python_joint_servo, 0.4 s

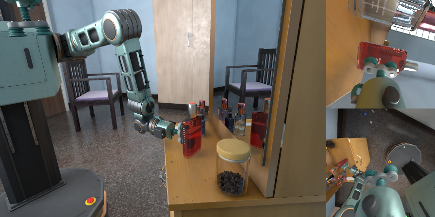R joints 142 2 67 91 65 -52 35, 460 14 960, -1 4 -100, -57 -82 -3, 40. L joints 101 1 -11 107 0 96 -81, 608 331 662, 100 6 0, 0 -2 100, 40. Torso joints 455. Camera 927 -92 913, -67 68 -29, 72 69 -5
right.servo_j([2.482, 0.041, 1.175, 1.584, 1.141, -0.915, 0.616])
right.gripper.move(0.040)
left.servo_j([1.764, 0.022, -0.188, 1.874, -0.007, 1.678, -1.418])
left.gripper.move(0.040)
torso.move(0.455)

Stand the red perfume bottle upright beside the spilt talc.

left.servo_j([1.832, -0.032, -0.232, 2.103, 0.002, 1.708, -1.356])
